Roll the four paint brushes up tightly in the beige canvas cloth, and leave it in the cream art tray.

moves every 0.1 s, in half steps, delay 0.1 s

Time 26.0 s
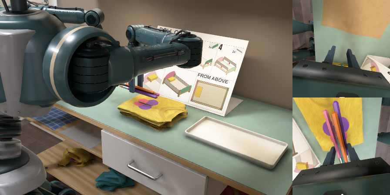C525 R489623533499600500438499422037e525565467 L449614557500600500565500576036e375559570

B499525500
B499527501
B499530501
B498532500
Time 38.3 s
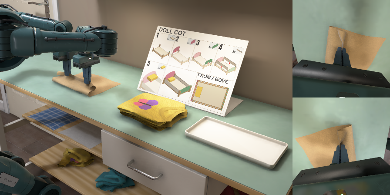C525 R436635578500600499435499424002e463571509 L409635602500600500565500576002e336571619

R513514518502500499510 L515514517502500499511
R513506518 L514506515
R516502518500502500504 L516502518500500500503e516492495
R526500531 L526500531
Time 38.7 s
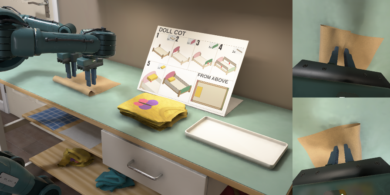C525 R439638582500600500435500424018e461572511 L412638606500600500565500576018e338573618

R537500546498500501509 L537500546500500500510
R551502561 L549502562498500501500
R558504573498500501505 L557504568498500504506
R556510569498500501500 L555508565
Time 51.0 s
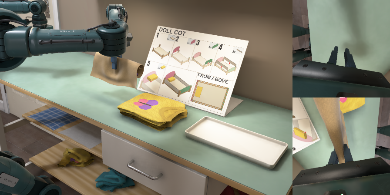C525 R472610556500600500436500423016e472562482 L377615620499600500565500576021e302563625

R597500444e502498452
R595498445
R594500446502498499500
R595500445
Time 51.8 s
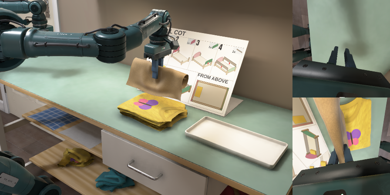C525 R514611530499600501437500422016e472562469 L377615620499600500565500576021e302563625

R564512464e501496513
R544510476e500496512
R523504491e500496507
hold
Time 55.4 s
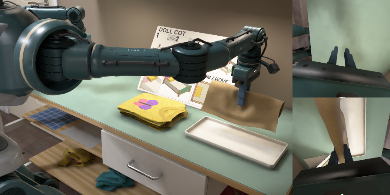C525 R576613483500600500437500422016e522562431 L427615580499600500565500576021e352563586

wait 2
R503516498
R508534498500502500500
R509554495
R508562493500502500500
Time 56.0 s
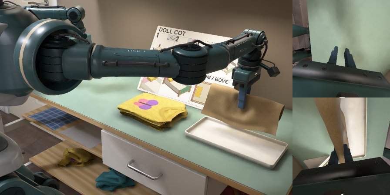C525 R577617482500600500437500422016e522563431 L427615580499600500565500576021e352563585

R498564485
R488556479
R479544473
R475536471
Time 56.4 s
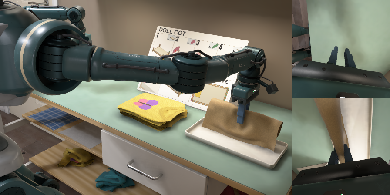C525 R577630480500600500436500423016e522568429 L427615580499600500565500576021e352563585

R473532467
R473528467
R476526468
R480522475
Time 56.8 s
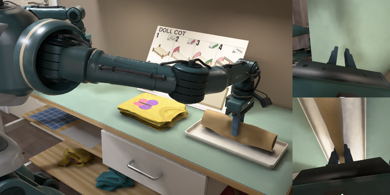C525 R571637473500600500436500423016e520570419 L427615580499600500565500576021e352563585

R487516482
R492510491
hold
hold
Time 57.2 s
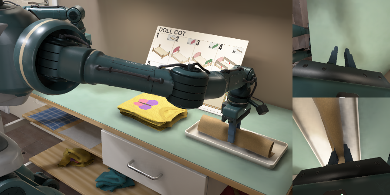C525 R568640469500600500436500423016e519571414 L427615580499600500565500576021e352563585

hold
R500506500498500501510
R502506503498500501520
R507504508
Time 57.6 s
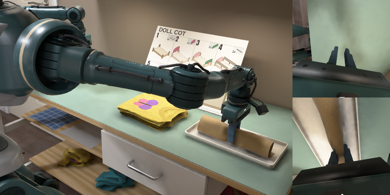C525 R568640469500600500436500423019e519571414 L427615580499600500565500576021e352563585

R510494513500500500519
R513490518
R517490520500500500507e505496527
R519492524e507492535
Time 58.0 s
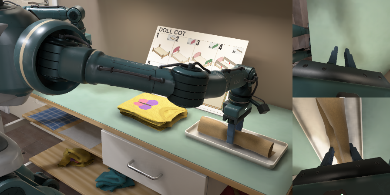C525 R571639472500600500436500423051e520571419 L427615580499600500565500576021e352563585

R519492524500500500504e504498533
R517484520e503498528
R513472513500500500504
R507450508
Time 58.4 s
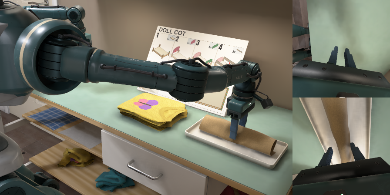C525 R574637476499600500436499423056e521570424 L427615580499600500565500576021e352563585

R500432500
R491416489
R486410480
R486420480
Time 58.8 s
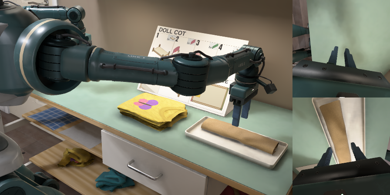C525 R574624476500600500436500423060e521566423 L427615580499600500565500576021e352563585

R489442486
R493468492
hold
hold
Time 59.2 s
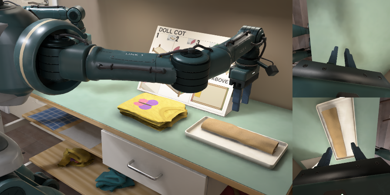C525 R572611473500600500436500423060e521562418 L427615580499600500565500576021e352563585

hold
hold
hold
hold
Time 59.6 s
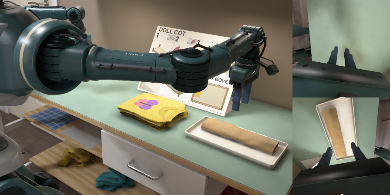C525 R572611473500600500436500423060e521562418 L427615580499600500565500576021e352563585

hold
hold
hold
hold
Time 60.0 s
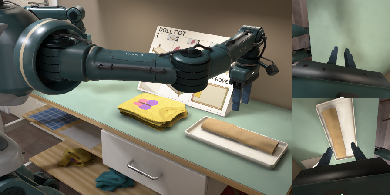C525 R572611473500600500436500423060e521562418 L427615580499600500565500576021e352563585

done
